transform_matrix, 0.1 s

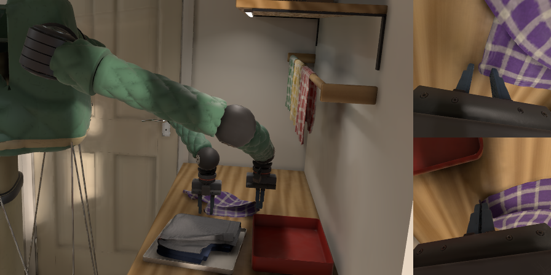R 800 35 853, 0 0 -100, -96 27 0, 2. L 606 91 813, 1 0 -100, 96 -27 1, 33. Base. Camera 251 -1641 1529, 19 95 -23, 98 -18 5
right matrix: -0.269 -0.963 -0.002 0.800 -0.963 0.269 -0.002 0.035 0.003 0.001 -1.000 0.853; gripper: 0.002
left matrix: 0.270 0.963 0.010 0.606 0.963 -0.270 0.000 0.091 0.002 0.009 -1.000 0.813; gripper: 0.033
base: 0.000 0.000 0.000

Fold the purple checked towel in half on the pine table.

right matrix: -0.270 -0.963 -0.001 0.800 -0.963 0.270 -0.002 0.035 0.003 0.000 -1.000 0.853; gripper: 0.000
left matrix: 0.270 0.963 -0.002 0.609 0.963 -0.270 0.001 0.090 0.000 -0.002 -1.000 0.810; gripper: 0.024
